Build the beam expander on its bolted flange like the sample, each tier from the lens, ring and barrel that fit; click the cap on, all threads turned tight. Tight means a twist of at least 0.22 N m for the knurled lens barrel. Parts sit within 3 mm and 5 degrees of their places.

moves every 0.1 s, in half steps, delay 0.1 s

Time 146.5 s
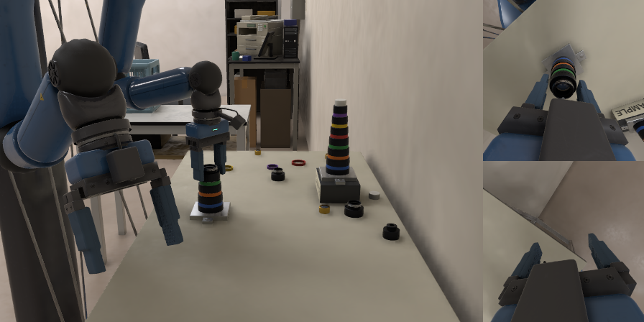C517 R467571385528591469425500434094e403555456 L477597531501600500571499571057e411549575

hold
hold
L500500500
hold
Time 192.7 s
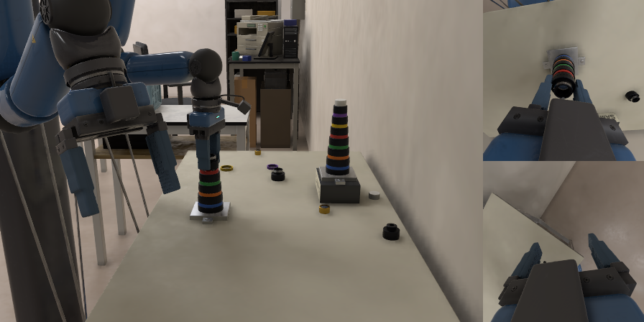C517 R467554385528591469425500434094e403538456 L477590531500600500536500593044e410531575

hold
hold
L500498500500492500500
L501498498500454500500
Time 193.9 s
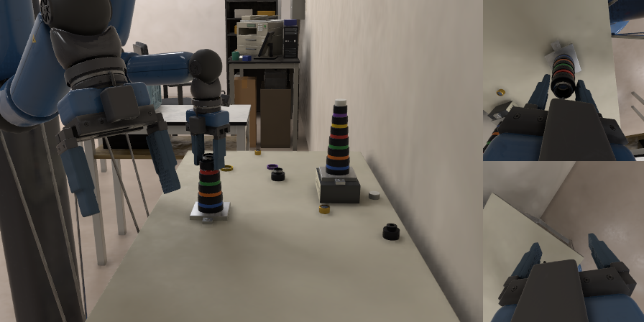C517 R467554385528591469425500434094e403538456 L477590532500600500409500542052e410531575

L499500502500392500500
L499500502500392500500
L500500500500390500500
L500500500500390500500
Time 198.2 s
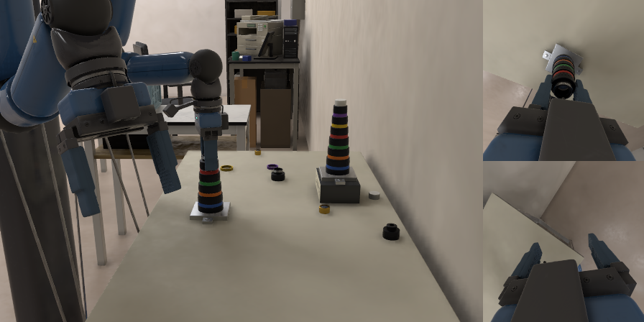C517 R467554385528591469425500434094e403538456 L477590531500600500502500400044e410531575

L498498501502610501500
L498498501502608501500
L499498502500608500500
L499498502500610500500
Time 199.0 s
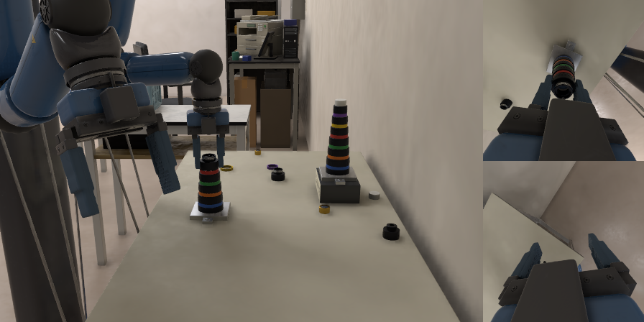C517 R467554384528591469425500434094e403538456 L477590531500600500400500509044e410531575

L499498502500608500500
L499498502500608500500
L499498502500610500500
L499498502500610500500
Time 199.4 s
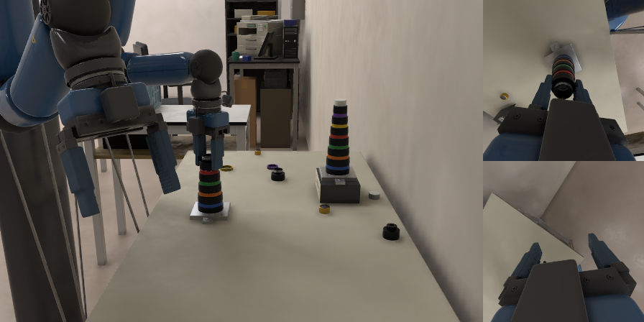C517 R467554385528591469425500434094e403538456 L477591531500600500440500580044e410531575

L499498502500608500500
L499498502500608500500
L499498502500602500510
L499498502500562500508
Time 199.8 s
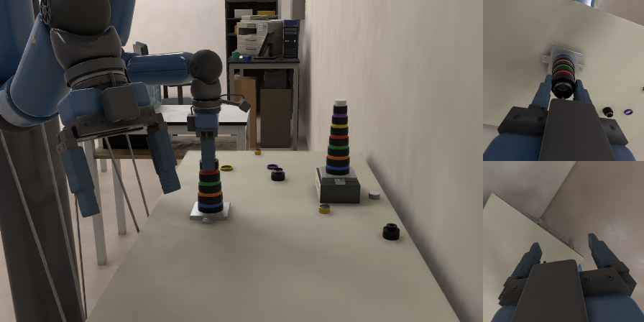C517 R467554385528591469425500434094e403538456 L477591531500600500519500598044e410531575

L500498500500520500500
hold
hold
L500498500500500500500
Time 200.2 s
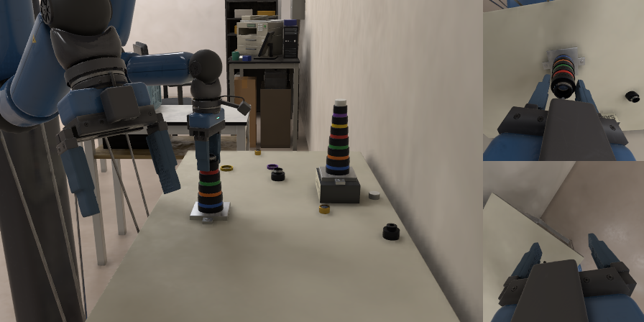C517 R467554385528591469425500434094e403538456 L477590532500600500536500593052e410531575

L500498500500492500500
L500500500500454500500
L500500500500412500500
L499500502500394500500
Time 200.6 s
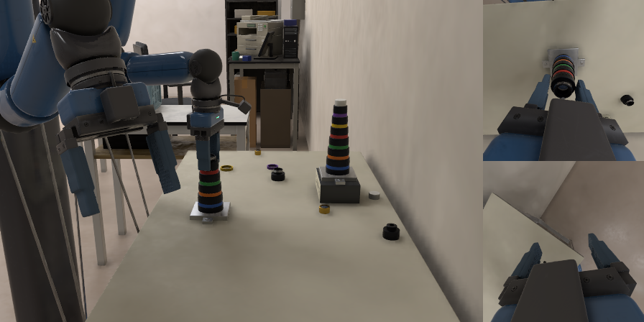C517 R467554385528591469425500434094e403538456 L477590531500600500512500599052e410531575

L500500500500392500500
L500500500500392500500
L500498500500392500500
L500498500500392500500
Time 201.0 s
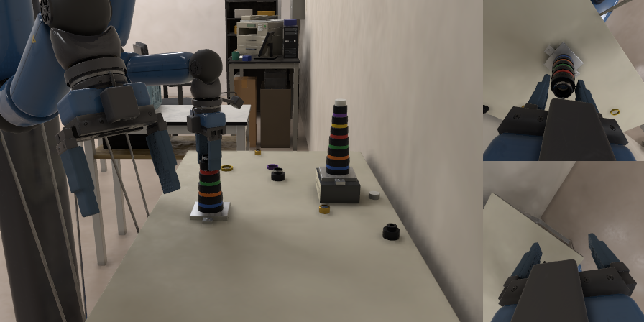C517 R467554385528591469425500434094e403538456 L477590532500600500434500575052e410531575

L500500500500392500500
L500500500500392500500
L500500500500392500500
L500500500500392500500
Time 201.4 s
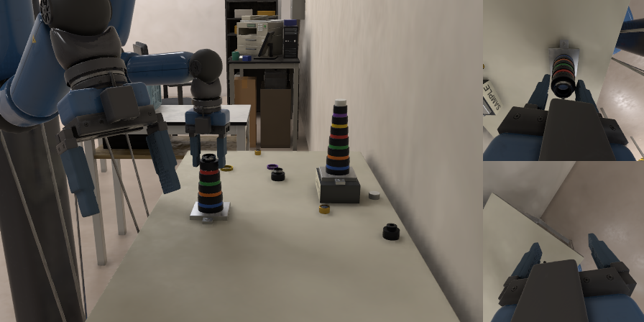C517 R467554385528591469425500434094e403538456 L477590532500600500400500502052e410531575

L500500500500392500500
L500500500500392500500
L500500500500390500500
L500498500500390500500
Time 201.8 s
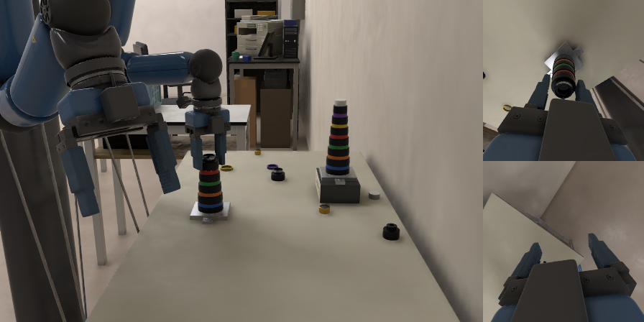C517 R467554385528591469425500434094e403538456 L477590532500600500432500427052e410531575

L500498500500392500500
L500500500500392500500
L498500499500392500500
L500500500500392500500
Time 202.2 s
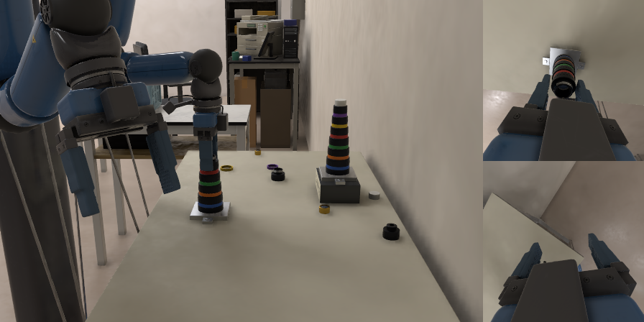C517 R467554385528591469425500434094e403538456 L477590532500600500509500400052e410531575

L500500500500392500500
L500500500500392500500
L500498500500392500500
L500498500500392500500
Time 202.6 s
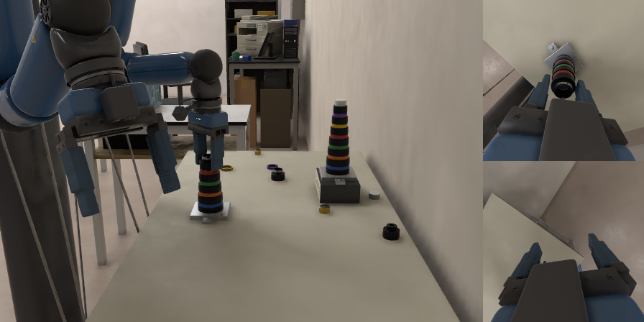C517 R467554385528591469425500434094e403538456 L477590532500600500580500440052e411531575

L500500500500390500500
L500500500501390498500
L500500500501392498500
L500500500498392499500
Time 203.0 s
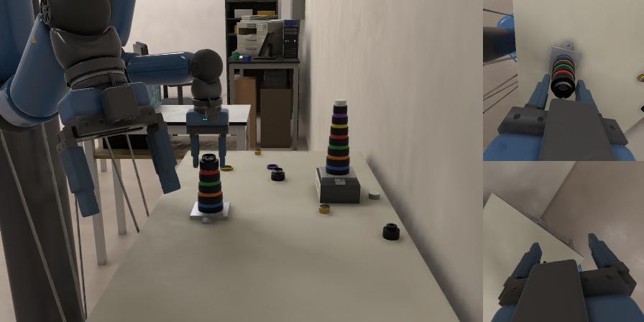C517 R467554385528591469425500434094e403538456 L477590532500600500598500519052e411531575

L500500500498400499500
L498498499500438500500
hold
L500500500
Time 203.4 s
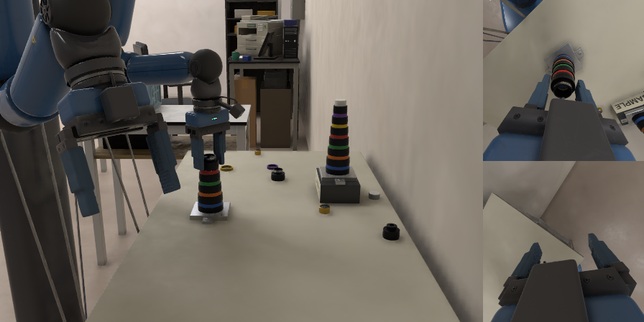C517 R467554385528591469425500434094e403538456 L477590531500600500571500571052e410531575

L499500502500500500484
hold
L500500500
hold
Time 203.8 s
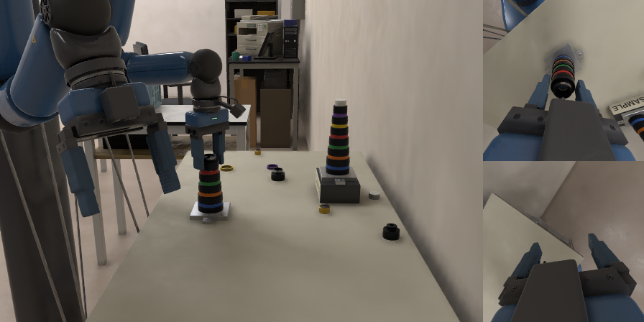C517 R467554385528591469425500434094e403538456 L477590532500600500571500571052e410531575

hold
hold
hold
hold
L500500500500546500500
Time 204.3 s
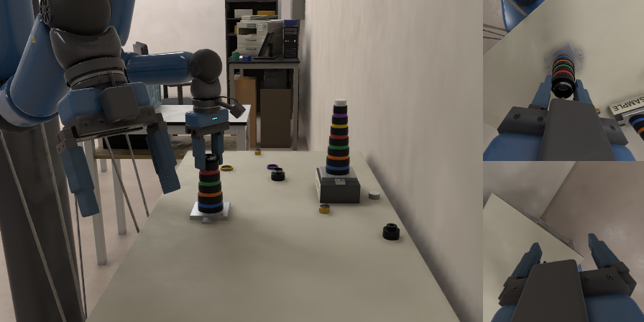C517 R467554385528591469425500434094e403538456 L477590532500600500571500571044e410531575

L500500500500594500500
L500500500500608500500
L500500500500608500500
L500500500500608500500
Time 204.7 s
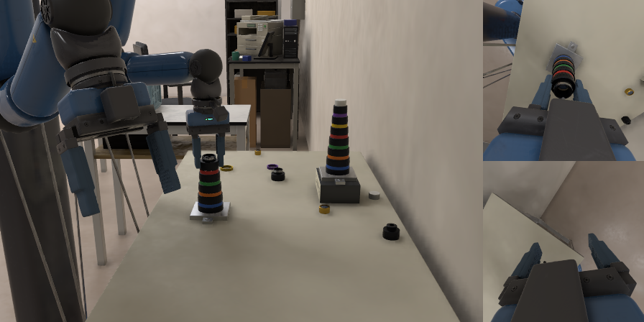C517 R467554385528591469425500434094e403538456 L477590532500600500600500501044e410531575

L500500500500608500500
L500500500500608500500
L498500499500608500500
L498498499500610500500
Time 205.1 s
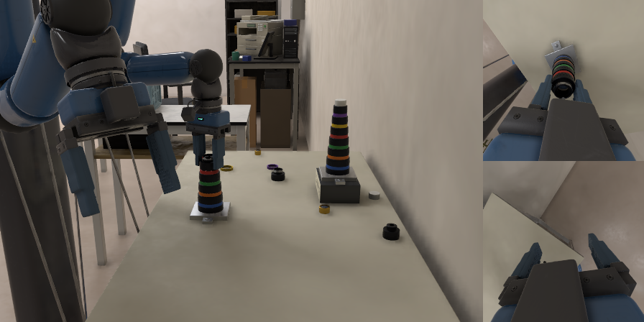C517 R467554385528591469425500434094e403538456 L477590532500600500568500427044e410531575

L498498499500610500500
L498498499500608500500
L498498501500608500500
L498498501500610500500
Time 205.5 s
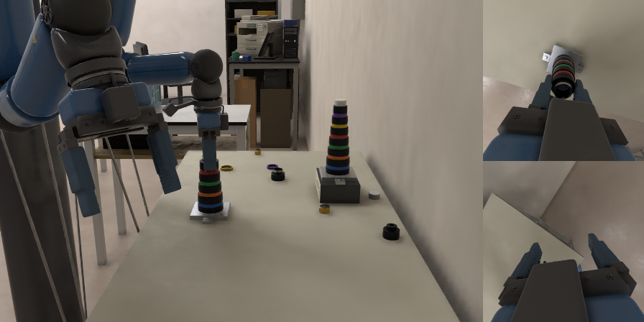C517 R467554385528591469425500434094e403538456 L478590531500600500491500400044e410531575

L498498501500610500500
L498498501500608500500
L498498501500608500500
L498498501500608500500
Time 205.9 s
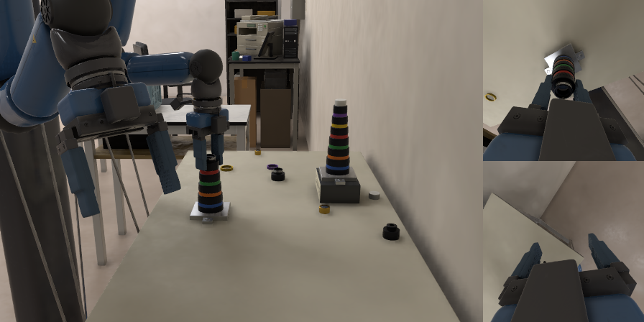C517 R467554384528591469425500434094e403538456 L477590531500600500420500440044e410531575

L498498501500608500500
L499498504500608500500
L499498504500610500500
L499498504500608500500
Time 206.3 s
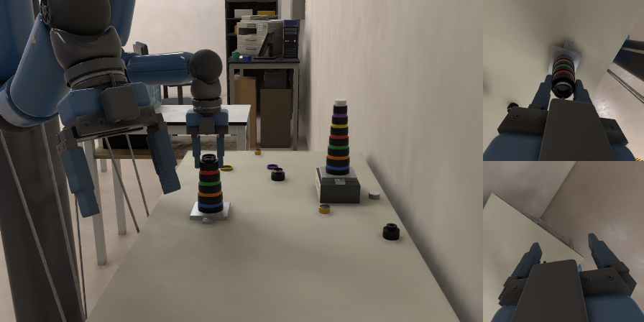C517 R467554384528591469425500434094e403538456 L477590531500600500402500520044e410531575

L499498504500608500500
L499498502500610500500
L499498502500608500500
L501498502500608500500
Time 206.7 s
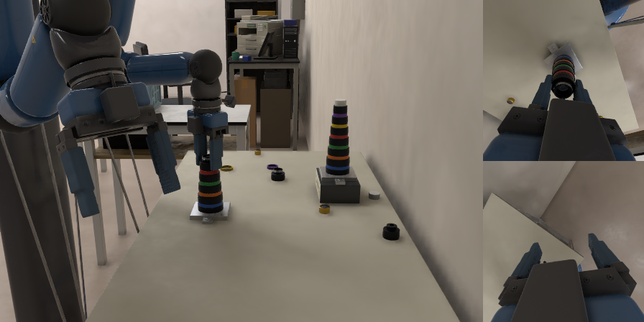C517 R467554385528591469425500434094e403538456 L477590531500600500449500586044e410531575

L501498502500608500500
L501498502500608500500
L501498502500602500510
L501498502500562500508
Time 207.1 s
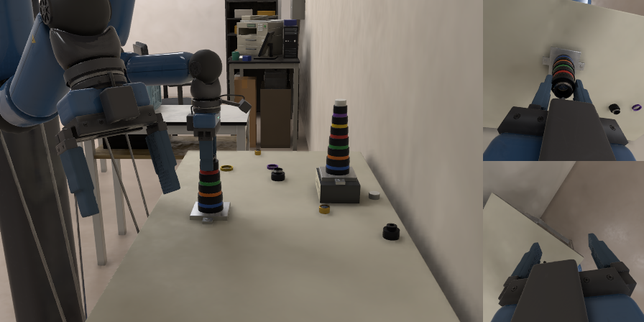C517 R467554385528591469425500434094e403538456 L477591531500600500527500596044e410531575

L502498501500520500500
L500498500
L500498500500492500500
L500500500500454500500
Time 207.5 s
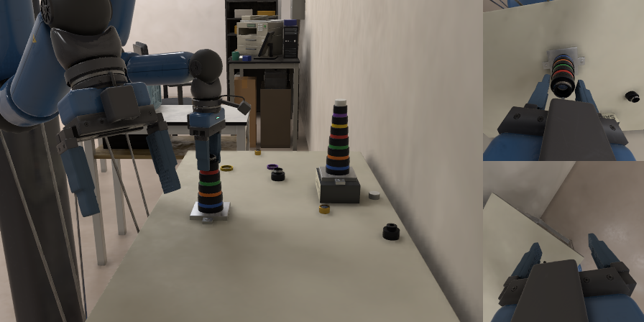C517 R467554385528591469425500434094e403538456 L477590532500600500534500594052e410531575

L500500500500412500500
L500500500500394500500
L500498500500392500500
L500500500500392500500
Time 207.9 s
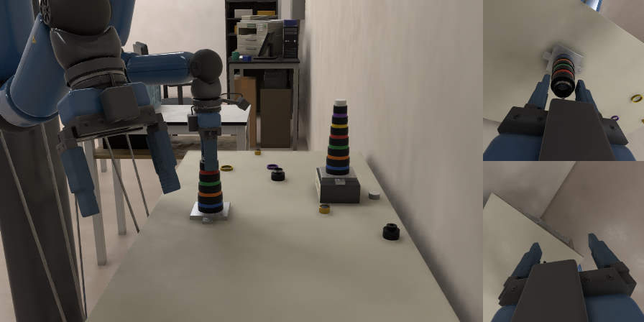C517 R467554385528591469425500434094e403538456 L477590532500600500461500592052e410531575

L498500499500392500500
L498500499500392500500
L500498500500392500500
L500500500500392500500
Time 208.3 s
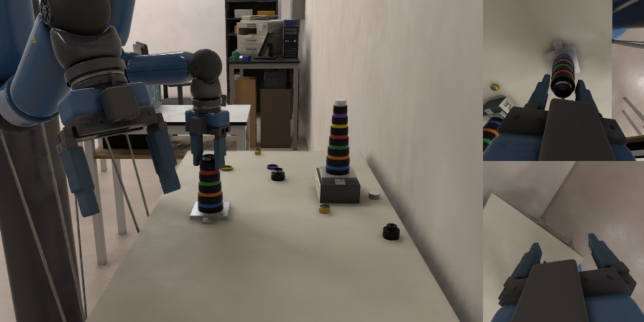C517 R467554385528591469425500434094e403538456 L477590532500600500406500533052e410531575

L500500500500392500500
L500500500500392500500
L500500500500398500500
L500500500500436500500
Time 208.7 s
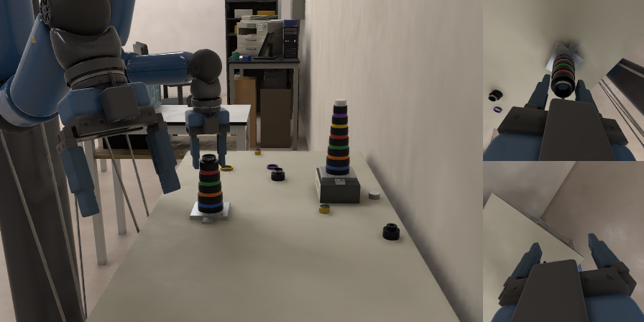C517 R467554385528591469425500434094e403538456 L477590532500600500411500454052e410531575

hold
hold
L500498500500500500484
hold
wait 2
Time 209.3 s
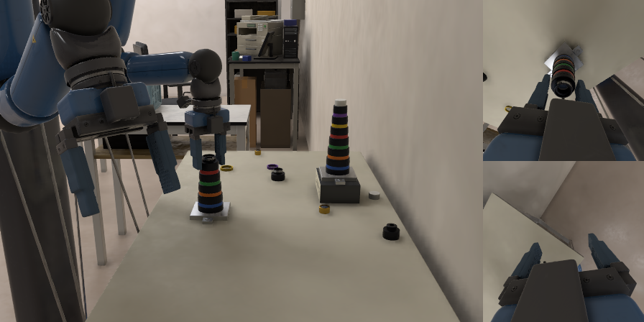C517 R467554385528591469425500434094e403538456 L477590532500600500416500445052e410531575

hold
hold
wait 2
L500500500500544500500
L500500500500590500500
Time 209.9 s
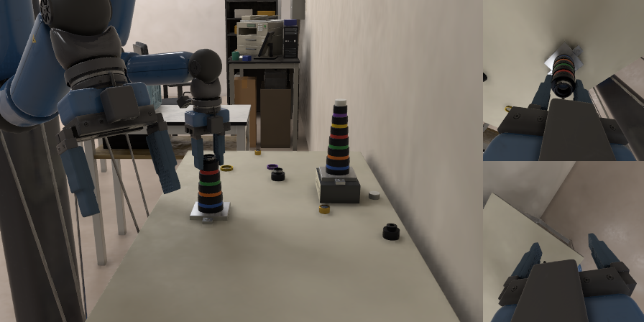C517 R467554385528591469425500434094e403538456 L477590532500600500414500450044e410531575

L500500500500602500500
L500500500500602500500
L500500500500604500500
L500500500500604500500
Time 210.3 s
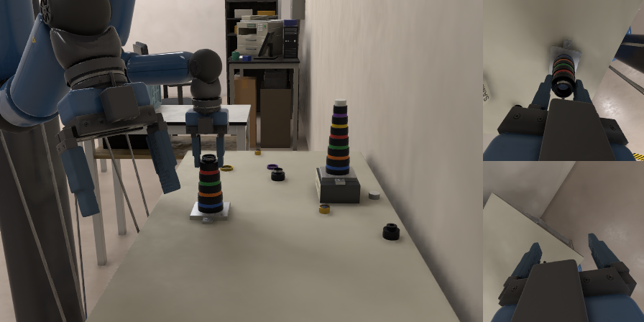C517 R467554385528591469425500434094e403538456 L477590532500600500403500525044e410531575

L500500500500602500500
L500500500500602500500
L499500502502604501500
L498500501500598500500
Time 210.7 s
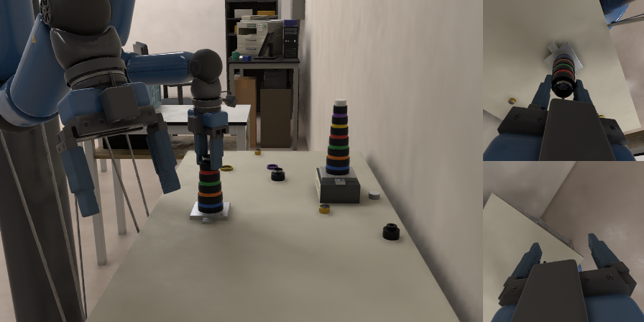C517 R467554385528591469425500434094e403538456 L477590531500600500450500586044e410531575

L498500501500562500500
hold
hold
L499500502500504500500
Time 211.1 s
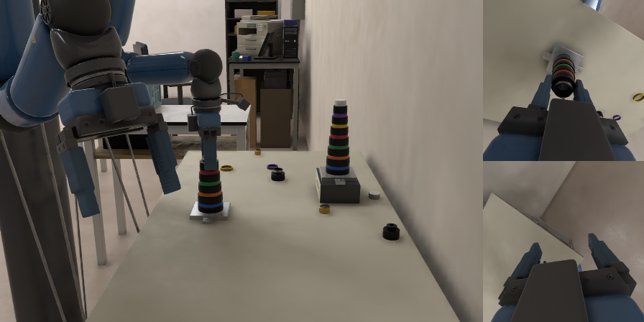C517 R467554384528591469425500434094e403538456 L477590531500600500483500599044e410531575

hold
hold
L499500502502514501500
L498500501502526501500
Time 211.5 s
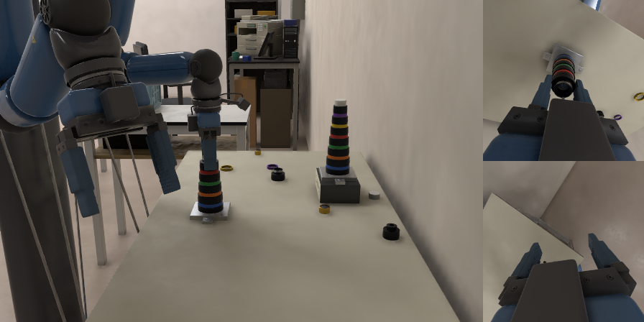C517 R467554384528591469425500434094e403538456 L477590531500600500486500599044e410531575

L498500501500520500500
hold
hold
L499500502500514500500
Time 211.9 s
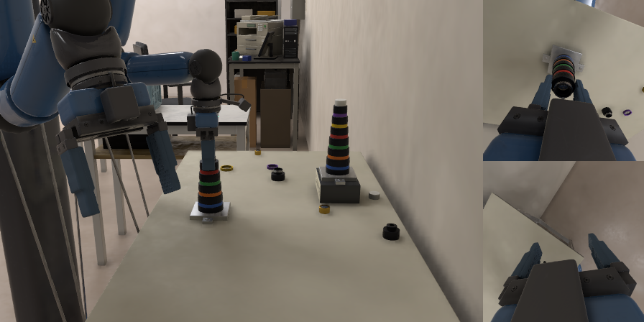C517 R467554385528591469425500434094e403538456 L477590531500600500497500600044e410531575

L499500502500524500500
L499500502500520500500
hold
hold
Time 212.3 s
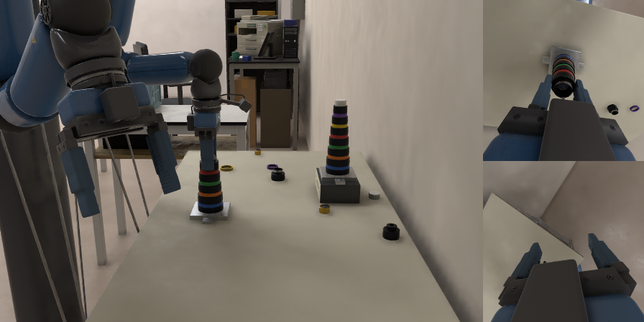C517 R467554385528591469425500434094e403538456 L477590531500600500507500600044e410531575

L498500501500504500510
L498500501500504500508
hold
hold
hold
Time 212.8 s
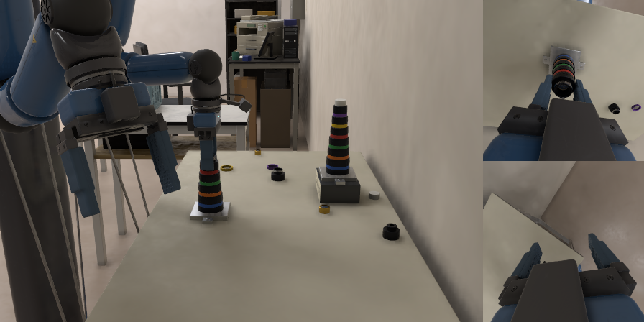C517 R467554385528591469425500434094e403538456 L477590532500600500508500600051e410531575

L500498500
hold
R500500500
hold
hold
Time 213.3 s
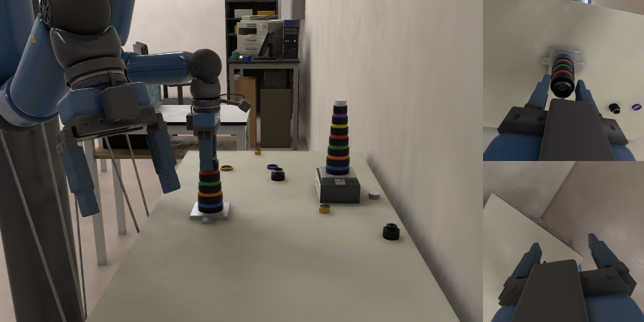C517 R467554385528591469425500434094e403538456 L477590532500600500509500600052e410531575

L500482500500498500500
L504466501500494500500
L527470501500492500500
L552482499502492501488
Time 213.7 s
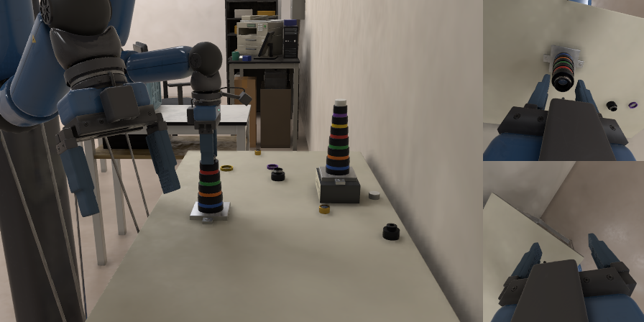C517 R466554385528591468425500434094e403538456 L480585532501600500506500600052e411531573

L575502499502490501500
L591522499500490500500
L595534500500490500500
L595536502500490500500
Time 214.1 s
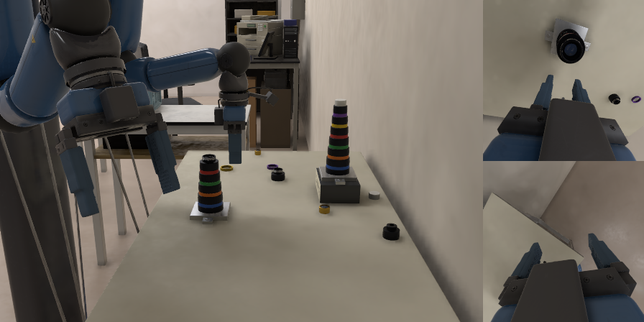C517 R467554385528591469425500434094e403538456 L498589531500600500498500600040e425536562

L593536501500490500500
L593534500501490498500
L593534500501490498500
L593536500501490498500
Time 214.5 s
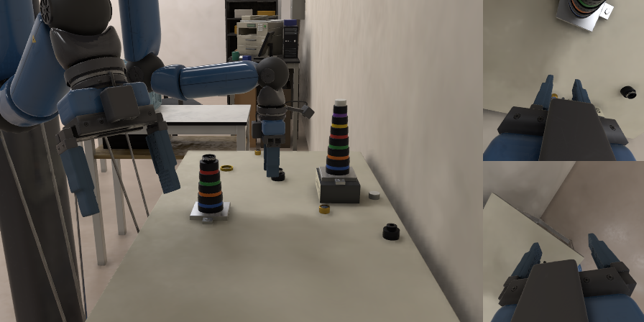C517 R466554385528591469425500434094e403538456 L519597531500600500490500600040e443538555

L593536500501492498500
L591536499501492498500
L581536500501492498500
L568534501500492500500
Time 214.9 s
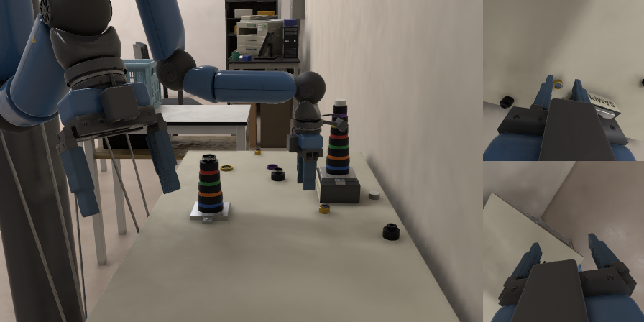C517 R467554385528591469425500434094e403538456 L539605531500600500484500599040e462535550

L548528500
L527522499501498498500
L511514499
L502504499
